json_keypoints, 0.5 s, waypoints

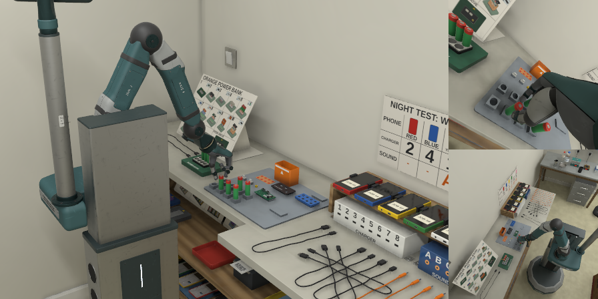R 51 -428 75, 0 0 -100, -6 -100 0, 13, tips 15 27 124, 15 67 125, 6 43 74. Base. Camera -1553 620 960, 77 -51 -38, -55 -83 0
{"arm": {"points": [51.0, -427.7, 195.0, 52.3, -411.6, 74.9, 50.3, -444.7, 75.0], "thumb": [15.0, 26.8, 124.3], "index": [15.0, 66.6, 125.5], "middle": [6.0, 43.3, 74.1]}, "base": [0.0, 0.0, 0.000]}

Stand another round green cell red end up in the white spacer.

{"arm": {"points": [50.8, -427.7, 195.0, 52.1, -415.4, 74.9, 50.6, -440.8, 75.0], "thumb": [15.1, 29.8, 124.3], "index": [15.2, 61.5, 125.7], "middle": [5.9, 43.5, 74.4]}}
